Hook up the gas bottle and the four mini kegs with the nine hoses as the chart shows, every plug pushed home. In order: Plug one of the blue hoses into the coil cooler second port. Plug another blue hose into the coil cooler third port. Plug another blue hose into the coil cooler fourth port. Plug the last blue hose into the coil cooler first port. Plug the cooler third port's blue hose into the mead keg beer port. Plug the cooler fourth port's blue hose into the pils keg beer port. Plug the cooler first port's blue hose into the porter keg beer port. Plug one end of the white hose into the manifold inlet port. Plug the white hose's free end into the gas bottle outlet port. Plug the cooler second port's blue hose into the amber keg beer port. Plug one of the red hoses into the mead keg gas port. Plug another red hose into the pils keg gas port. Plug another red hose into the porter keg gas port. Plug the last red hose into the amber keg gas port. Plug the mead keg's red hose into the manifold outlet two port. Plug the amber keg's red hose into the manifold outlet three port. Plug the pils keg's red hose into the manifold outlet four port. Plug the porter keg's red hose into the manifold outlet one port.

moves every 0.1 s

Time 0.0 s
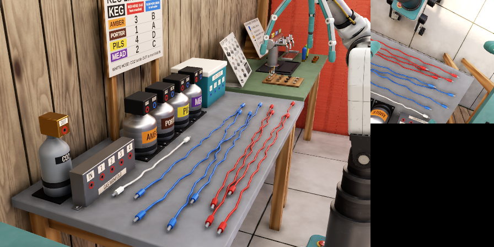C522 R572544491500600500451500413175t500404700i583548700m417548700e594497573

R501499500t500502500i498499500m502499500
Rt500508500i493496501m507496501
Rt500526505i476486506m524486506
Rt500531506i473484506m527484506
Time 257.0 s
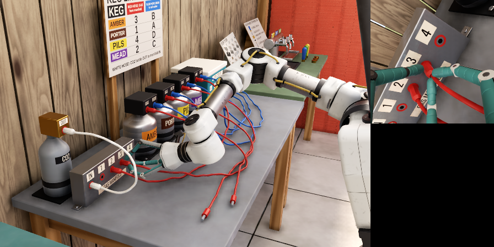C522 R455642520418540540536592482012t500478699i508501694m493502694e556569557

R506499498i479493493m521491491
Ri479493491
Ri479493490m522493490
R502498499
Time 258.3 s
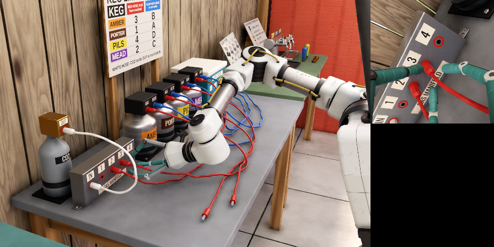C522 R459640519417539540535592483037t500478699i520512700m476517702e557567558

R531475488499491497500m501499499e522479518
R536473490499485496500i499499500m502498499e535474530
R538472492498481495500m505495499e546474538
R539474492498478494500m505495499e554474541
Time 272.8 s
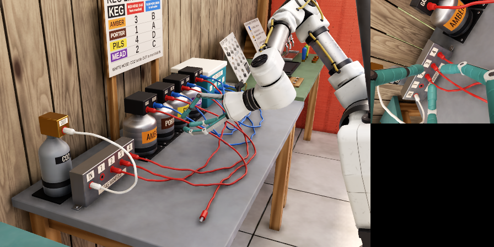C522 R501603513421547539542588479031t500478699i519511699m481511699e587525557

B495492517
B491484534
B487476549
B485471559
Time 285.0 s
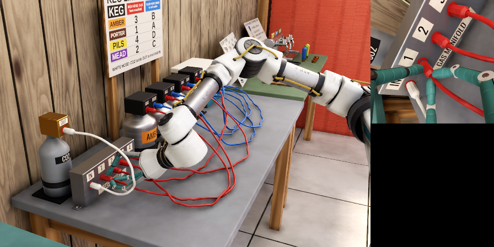C522 R445641495422551537546586478013t500478699i507503694m492503695e546557531

R478498511506500514500i483492493m516493494e494511486
R480498509i482491493m517492493
R481496509m517491493
R483497509m518489492
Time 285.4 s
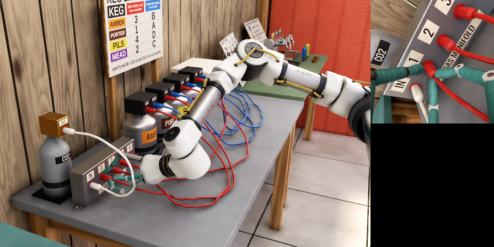C522 R443641496417541538537591482015t500478699i510506692m495506694e545559527

R492499505m519489492
R500500501
R506501499
R508501497501500502500m520491491
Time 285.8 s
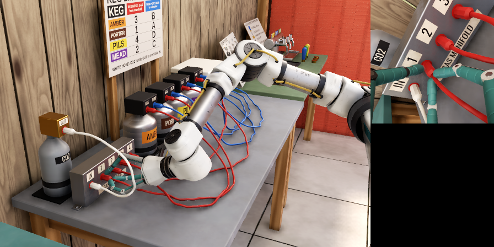C522 R444642496417540539536591483012t500478699i508503693m493503694e545558527

R507500497
hold
hold
hold
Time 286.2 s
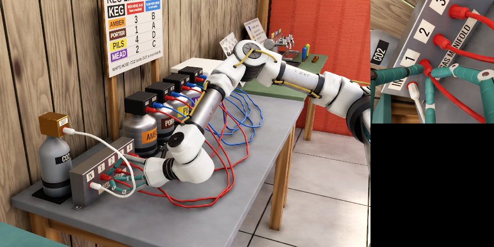C522 R445642496417539539535592483012t500478699i507500693m492500695e545558527

hold
Rt500496500i517515507m483515506
Rt500491500i526521507m475521506
R503499498i529522506m471521505
Rt500495500i509505501m481513501
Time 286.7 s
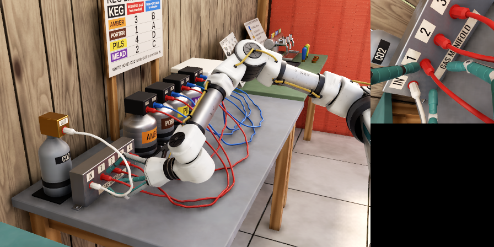C522 R446642495417539539535592483056t500470699i531520701m469520701e545558527

Ri497496499m500499499
Ri493494499m508493499
Rm509493499
hold
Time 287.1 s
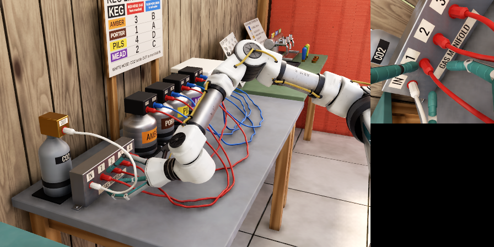C522 R446642495417539539535592483052t500468700i528516700m471517700e545558527

R501498499
R502497498m501499500
R506495496
R513493494
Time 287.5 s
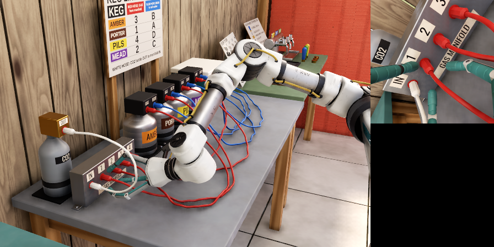C522 R447641495417539539535592483050t500468700i527516700m473516699e545558527

R523488490
R534483487500500499500e507483497
R544478484e510476498
R552474483499500498500e512473499
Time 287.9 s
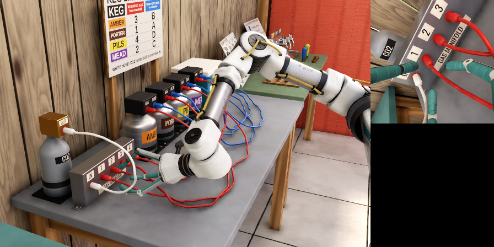C522 R458636491417540539536592483050t500468700i527516700m473516699e547552526

R557472484e514472500
R558470486499500497500e516471502
R558467488e518470504
R557464490499501497500e520469507
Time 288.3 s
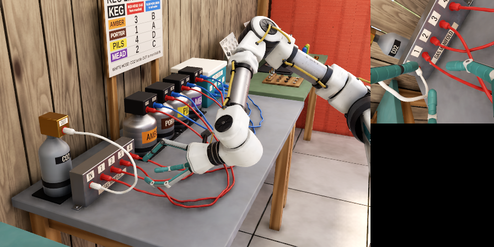C522 R477626486418542538538591482050t500468700i527516700m473516699e553542527

R555462493499501497500e522469508
R552459495499501497500
R546458496
R536458498499500498500
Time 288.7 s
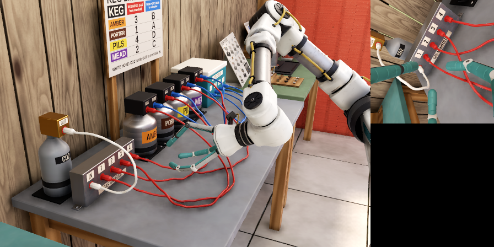C522 R493613485419545537541589480050t500468700i527516700m473516699e561531530

R525462499500500498500
R515467499
R508476499
hold
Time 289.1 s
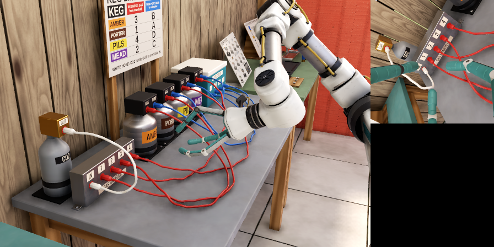C522 R498604485420547537542588480050t500468700i527516700m473516699e567525534

hold
R501497498
hold
hold
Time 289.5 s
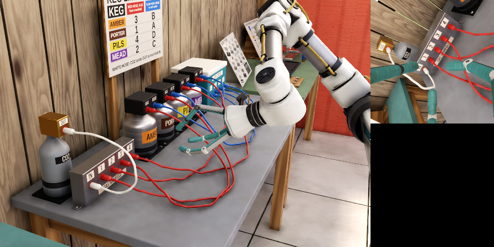C522 R498603485420547537542588480050t500468700i527516700m473516699e567525534

hold
hold
hold
hold
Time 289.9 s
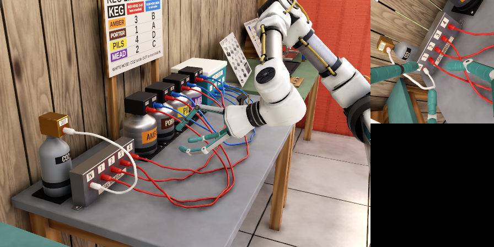C522 R498603485420547537542588480050t500468700i527516700m473516699e567525534

hold
hold
hold
hold
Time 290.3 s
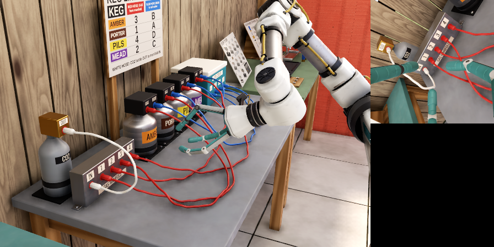C522 R498603485420547537542588480050t500468700i527516700m473516699e567525534

done
